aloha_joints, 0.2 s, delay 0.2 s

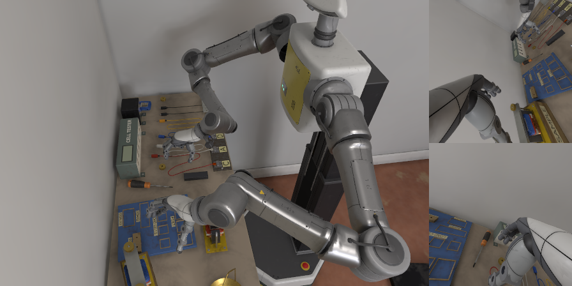R joints 62 27 -94 119 14 -103 127, 543 14 161, 22 7 -97, 94 -29 19, 75, tips 11 5 134, 26 97 135, 6 97 136, -11 43 71. L joints 6 77 1 126 75 -53 -31, 579 432 341, 47 18 -87, -49 86 -9, 104, tips 9 10 133, 25 -112 135, 6 -113 135, -11 -113 131. Torso joints 917. Base. Camera 520 882 1109, -10 -70 -71, -99 14 0
[0.100, 1.338, 0.011, 2.191, 1.310, -0.921, -0.532, 1.00, 0.009, 0.010, 0.133, 0.025, -0.112, 0.135, 0.006, -0.113, 0.135, -0.011, -0.113, 0.131, 1.089, 0.469, -1.649, 2.075, 0.237, -1.797, 2.223, 0.72, 0.011, 0.005, 0.134, 0.026, 0.097, 0.135, 0.006, 0.097, 0.136, -0.011, 0.043, 0.071, 0.917, 0.000, 0.000, 0.000]

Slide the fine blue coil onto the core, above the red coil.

[0.101, 1.339, 0.011, 2.190, 1.311, -0.922, -0.532, 1.00, 0.009, 0.010, 0.133, 0.025, -0.112, 0.135, 0.006, -0.113, 0.135, -0.011, -0.113, 0.131, 0.985, 0.641, -1.663, 2.104, 0.046, -1.830, 2.407, 0.72, 0.012, 0.005, 0.134, 0.025, 0.097, 0.135, 0.006, 0.097, 0.136, -0.011, 0.043, 0.071, 0.917, 0.000, 0.000, -0.001]
